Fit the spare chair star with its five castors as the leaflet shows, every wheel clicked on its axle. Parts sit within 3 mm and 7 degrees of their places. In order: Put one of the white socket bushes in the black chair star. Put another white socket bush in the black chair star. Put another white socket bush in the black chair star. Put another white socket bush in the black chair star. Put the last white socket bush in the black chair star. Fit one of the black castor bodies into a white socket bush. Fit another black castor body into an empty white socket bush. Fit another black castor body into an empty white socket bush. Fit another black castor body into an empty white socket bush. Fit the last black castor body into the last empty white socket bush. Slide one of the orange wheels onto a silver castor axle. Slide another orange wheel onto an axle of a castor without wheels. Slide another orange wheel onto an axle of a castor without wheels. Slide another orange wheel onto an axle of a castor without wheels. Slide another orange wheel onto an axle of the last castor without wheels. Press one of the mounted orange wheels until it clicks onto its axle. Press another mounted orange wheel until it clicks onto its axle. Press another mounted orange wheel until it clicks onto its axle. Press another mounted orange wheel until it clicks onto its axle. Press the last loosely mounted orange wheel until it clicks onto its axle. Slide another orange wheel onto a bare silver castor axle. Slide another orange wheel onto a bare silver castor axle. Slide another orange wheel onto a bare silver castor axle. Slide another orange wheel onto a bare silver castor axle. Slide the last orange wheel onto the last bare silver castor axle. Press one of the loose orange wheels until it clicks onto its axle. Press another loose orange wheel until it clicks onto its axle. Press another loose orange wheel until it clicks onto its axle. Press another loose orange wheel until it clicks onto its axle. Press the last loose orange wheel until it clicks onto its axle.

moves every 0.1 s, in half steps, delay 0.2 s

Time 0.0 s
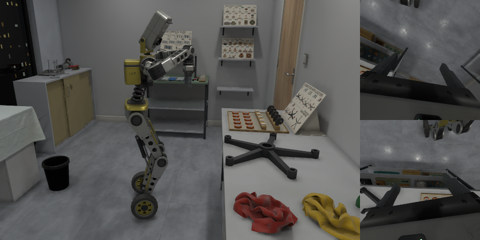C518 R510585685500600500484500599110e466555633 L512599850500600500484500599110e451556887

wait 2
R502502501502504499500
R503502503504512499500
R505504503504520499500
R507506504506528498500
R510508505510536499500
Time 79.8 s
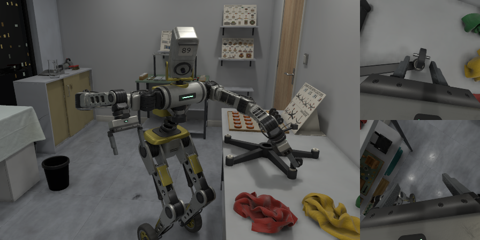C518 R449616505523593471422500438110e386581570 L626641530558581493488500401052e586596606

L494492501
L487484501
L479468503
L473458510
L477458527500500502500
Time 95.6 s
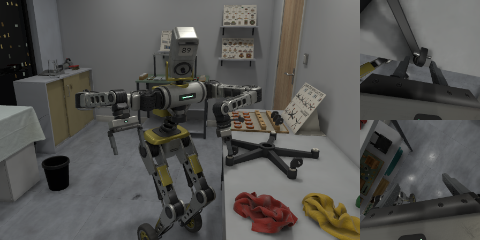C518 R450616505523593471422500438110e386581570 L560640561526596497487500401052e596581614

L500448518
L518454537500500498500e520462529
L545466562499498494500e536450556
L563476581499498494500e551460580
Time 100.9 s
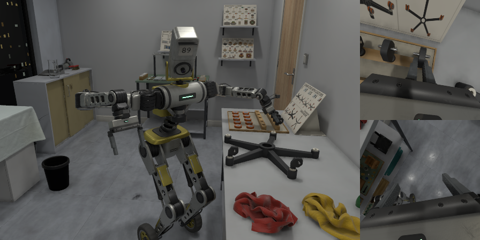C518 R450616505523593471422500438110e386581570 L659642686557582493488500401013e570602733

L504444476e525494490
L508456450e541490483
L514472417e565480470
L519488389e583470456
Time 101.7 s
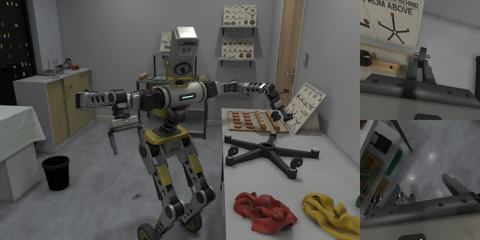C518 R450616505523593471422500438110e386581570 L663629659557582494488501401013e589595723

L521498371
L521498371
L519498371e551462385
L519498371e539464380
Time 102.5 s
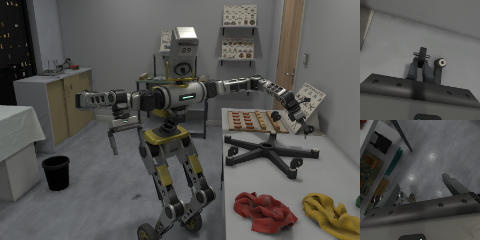C518 R449616505523593471422500438110e386581570 L672630602558582494488501401013e616578673

L505500481e501500480
Le501502496
hold
hold
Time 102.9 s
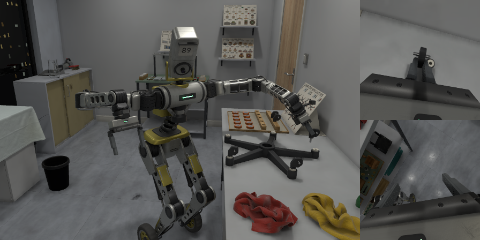C518 R450616505523593471422500438110e386581570 L673630595558581493488500401013e616578666

hold
L502500490
L503502478
L506506460
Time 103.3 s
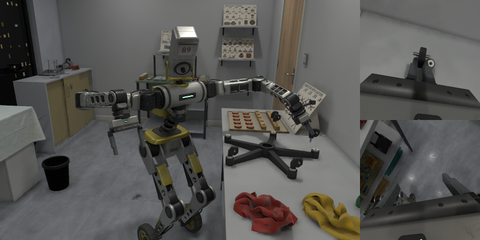C518 R449616505523593471422500438110e386581570 L673630595558581493488500401013e616578666

L508508450
L507512454
L506516466
L502522482
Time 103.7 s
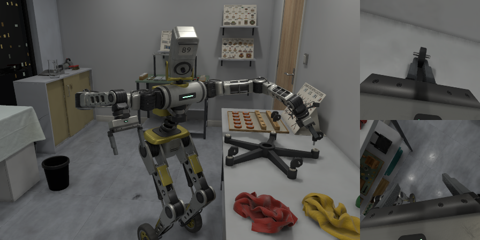C518 R449616505523593471422500438110e386581570 L675632587558582493488500401013e616578658

L501528494
L500530500
L500530502
L500522502
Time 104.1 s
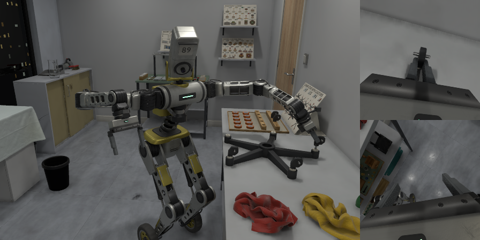C518 R449616505523593471422500438110e386581570 L675637583558581493488500401013e616581653

L500514502
hold
hold
L500502500
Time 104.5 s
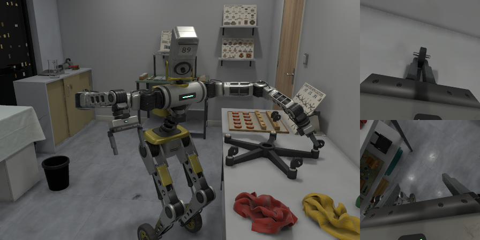C518 R449616505523593471422500438110e386581570 L675641583558581493488500401013e616583652

hold
L500502500502500500509
L500500502
L500498502500500500539
hold
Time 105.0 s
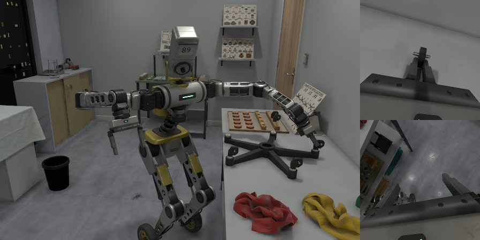C518 R449616505523593471422500438110e386581570 L675641583558581493488501401014e616583652

hold
hold
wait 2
L496494501
L489486502
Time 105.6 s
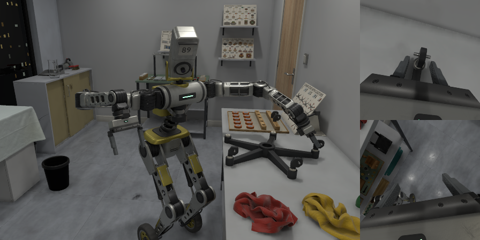C518 R449616505523593471422500438110e386581570 L675641583558581493488500401052e616583652

L483474502
L475464502
L475452502
L481448502e498472510
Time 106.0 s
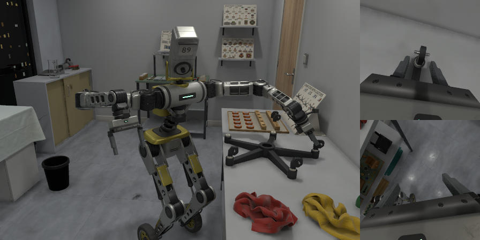C518 R450616505523593471422500438110e386581570 L672636584558581493488500401052e616580655

L496448501
L508452500
L515464497
L513476497
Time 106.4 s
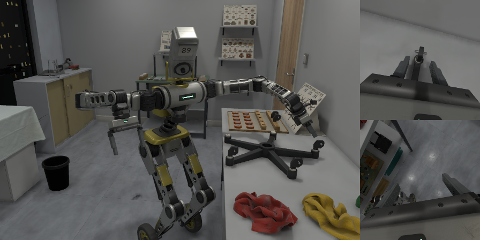C518 R449616505523593471422500438110e386581570 L670625584558581493488500401052e615575656

L509488498
hold
L500500500
hold
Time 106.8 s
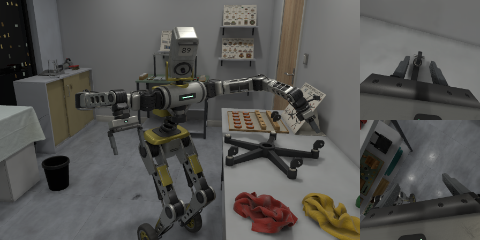C518 R450616505523593471422500438110e386581570 L672621584558581493488500401052e615574655

hold
B500500506
B500500516
B500500528
R502500501 L501500502 B500500540
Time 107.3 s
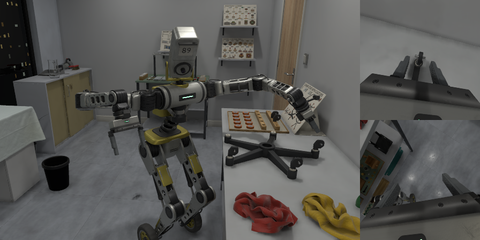C518 R451616504524593471422500437110e387581569 L672621586558581494489500401052e615574656

L501500504 B500500550
R503500499 B500500559
B500500566
L502500501 B500500572
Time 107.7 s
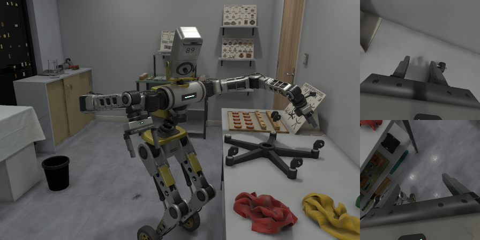C518 R472616500528593475433500426110e399581553 L679621614558581503504500400052e611574676

B500500576
R502500501 B500500578
B500500579
B500500577
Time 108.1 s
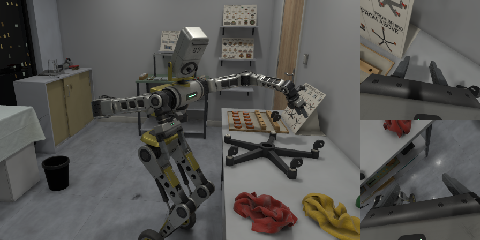C518 R505616499533593482451500413110e421581535 L680621657556581516526500404052e600574702

B500500574
B500500569
B500500562
R497500500 B500500553
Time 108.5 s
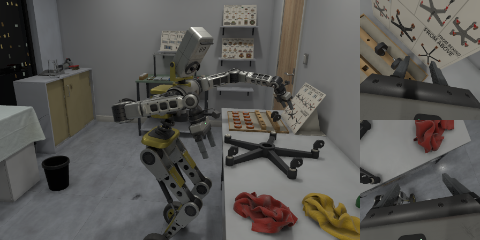C518 R533616505536593489469500405110e441581524 L673621694552581526545500411052e588574719

L499500498 B500500544
B500500534
L501500497 B500500522
R499500498 B500500510
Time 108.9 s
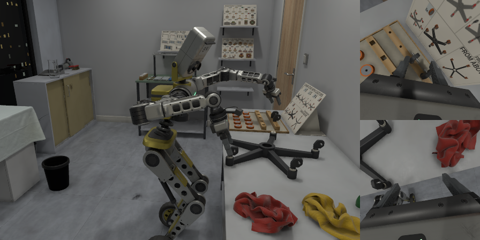C518 R554616513537593494485500401110e463581517 L662621723547581534559500419052e572574736

L502500496
hold
hold
hold
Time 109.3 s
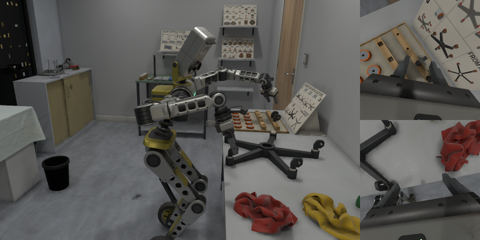C518 R556616514537593495487500401110e465581517 L661621725546581535560500420052e570574737

L498502494499506503497
L499504487497514507500
L498510475496526512500
L495514465495538518500
